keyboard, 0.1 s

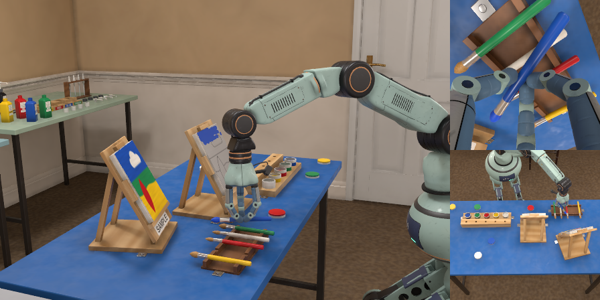R 39 529 1321, 2 100 -10, 5 -10 -99, 8, tips 0 -18 147, 9 6 144, -5 5 146. Base. Camera 608, 0 25 97, 100 1 0

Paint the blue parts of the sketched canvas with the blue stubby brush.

> a5 f2 s13 k1 e3 x8
